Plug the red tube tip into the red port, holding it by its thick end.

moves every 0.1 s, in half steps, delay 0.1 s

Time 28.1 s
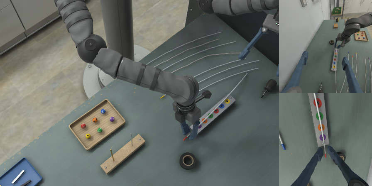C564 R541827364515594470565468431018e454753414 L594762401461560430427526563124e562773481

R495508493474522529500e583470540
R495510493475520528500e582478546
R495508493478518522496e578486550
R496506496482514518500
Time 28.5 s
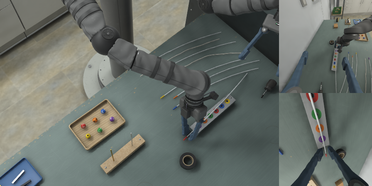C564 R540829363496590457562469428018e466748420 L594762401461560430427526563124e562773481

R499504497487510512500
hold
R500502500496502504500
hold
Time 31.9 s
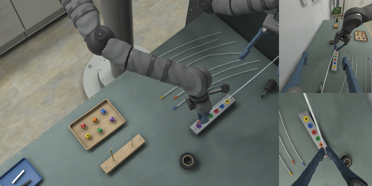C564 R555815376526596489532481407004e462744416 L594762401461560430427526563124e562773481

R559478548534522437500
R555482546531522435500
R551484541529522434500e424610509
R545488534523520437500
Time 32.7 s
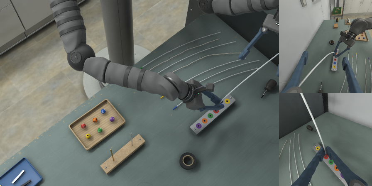C564 R570810388578562502504498400004e442770417 L594762401461560430427526563124e562773481

R506502505504506479500
R504502504502504487500
hold
hold
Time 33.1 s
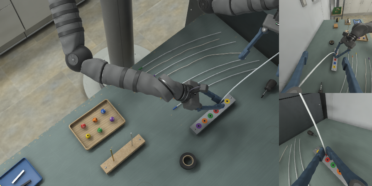C564 R571810389585553500500500400004e439778420 L594762401461560430427526563124e562773481

hold
R500500500
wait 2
R500516500
R500532500502500501500
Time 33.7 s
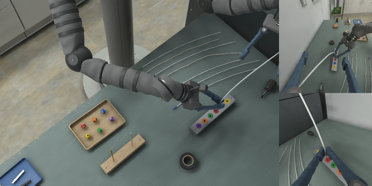C564 R571810389585552500500500400004e438778421 L594762401461560430427526563124e562773481

R500544500
R500544500502500501500
R498538499
R498530499
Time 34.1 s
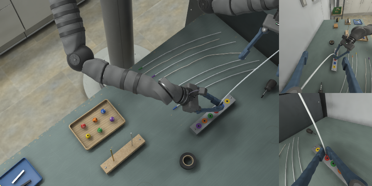C564 R571816389585553501500501400004e439780422 L594762401461560430427526563124e562773481

hold
R500510500
hold
hold
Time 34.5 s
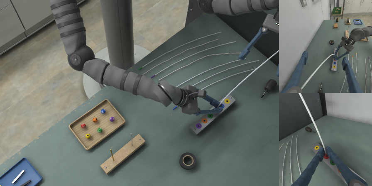C564 R571820389585553501500501400004e440781423 L594762401461560430427526563124e562773481

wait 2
R500504500
R500506500
R500508500
R500508500
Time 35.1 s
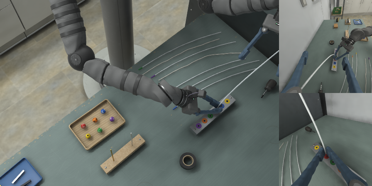C564 R571820389585553501500501400004e440782423 L594762401461560430427526563124e562773481

R500510500
hold
R500508500
hold
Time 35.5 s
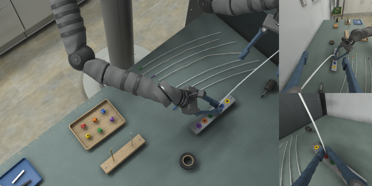C564 R571821389585553501500501400004e440782424 L594762401461560430427526563124e562773481

hold
R500508500
R500512500
hold
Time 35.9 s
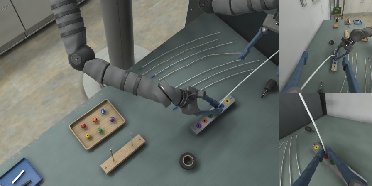C564 R571821389585553501500501400004e440782424 L594762401461560430427526563124e562773481

hold
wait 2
R498510499
R496514500
R496516500
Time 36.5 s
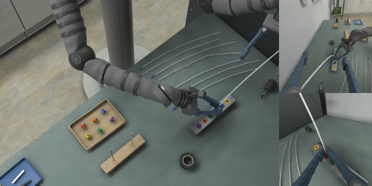C564 R571821389585552501500501400004e440782424 L594762401461560430427526563124e562773481

R496518500
R496520500501500503500
hold
R496520498
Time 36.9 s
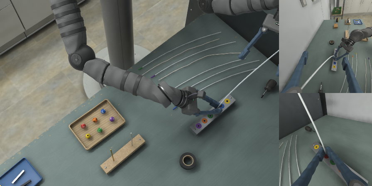C564 R571822389585552501500501400004e440783424 L594762401461560430427526563124e562773481

hold
R498520499
hold
R498518499
hold
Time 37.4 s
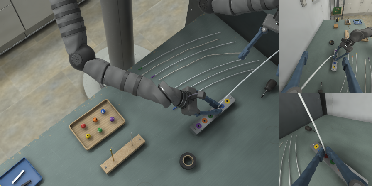C564 R571822389585552501500501400005e441782424 L594762401461560430427526563124e562773481

hold
hold
hold
hold
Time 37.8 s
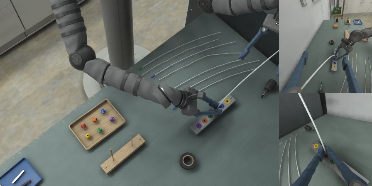C564 R571823389585553501500501400005e441783424 L594762401461560430427526563124e562773481

hold
R500502500
R500496500
hold
R502496501
hold
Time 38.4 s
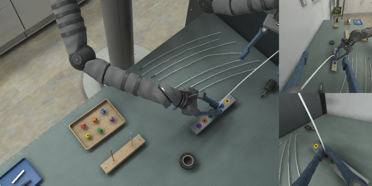C564 R571823389585553501500501400005e441782424 L594762401461560430427526563124e562773481

hold
hold
R500498500500500500518
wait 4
R500504500
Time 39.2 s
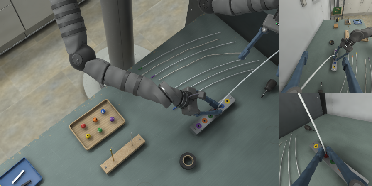C564 R571823389585553501500501400017e441782424 L594762401461560430427526563124e562773481

R498502499500500500508
R496498500
R489492499500500500507
R478482500
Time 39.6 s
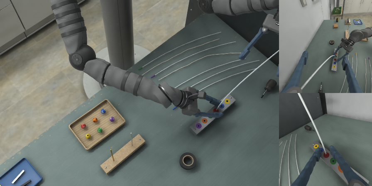C564 R571823389585553501500501400032e441782424 L594762401461560430427526563124e562773481

R466470501
R453458499
R445450499
R445450499
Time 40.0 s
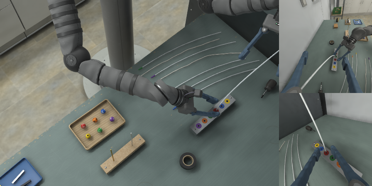C564 R567819389585553501500501400039e435782422 L594762401461560430427526563124e562773481

R451454500
R462466501
R475476501
R487486500
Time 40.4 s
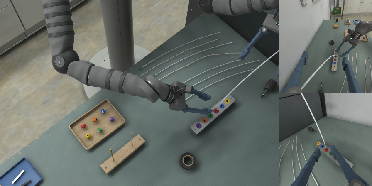C564 R558811389585553500500501400039e425780419 L594762401461560430427526563124e562773481

hold
R498498499
hold
hold
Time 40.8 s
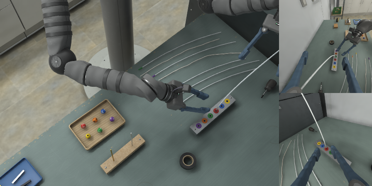C564 R557809389585553501500501400039e424779418 L594762401461560430427526563124e562773481

L500484496498500499500
L498468490495500497500
L495442484489502495500
L492424480487502491500
L491410478485502490500
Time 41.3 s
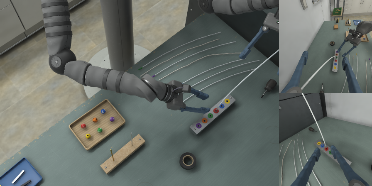C564 R557809389585553501500501400039e424779418 L594758399461558429427528562124e562771480

L490404479485502490500
L489412481486502493500
L491422487488502494500
L492438489489502495500
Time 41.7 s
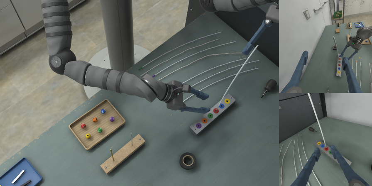C564 R557809389585553501500501400039e424779418 L592743396463554424430537561124e562764476

L495456493
L496474496495500497500
hold
hold
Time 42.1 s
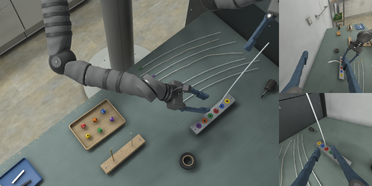C564 R557809389585553501500501400039e424779418 L591735395464552422431542560124e562760475

hold
L500498500
hold
hold
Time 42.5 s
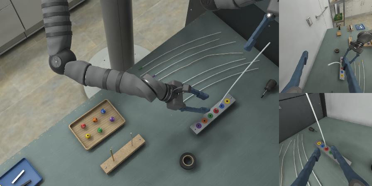C564 R557809389585553501500501400039e424779418 L591734394464551422431542559124e562759474

hold
hold
hold
hold
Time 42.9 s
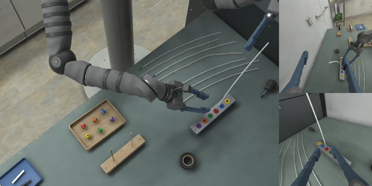C564 R557809389585553501500501400039e424779418 L591734394464551422431542559124e562759474

hold
hold
hold
hold
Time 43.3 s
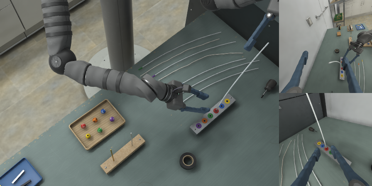C564 R557809389585553501500501400039e424779418 L591734394464551422431542559124e562759474

hold
hold
hold
hold
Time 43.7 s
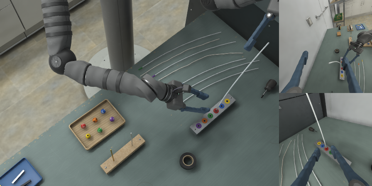C564 R557809389585553501500501400039e424779418 L591734394464551422431542559124e562759474

done
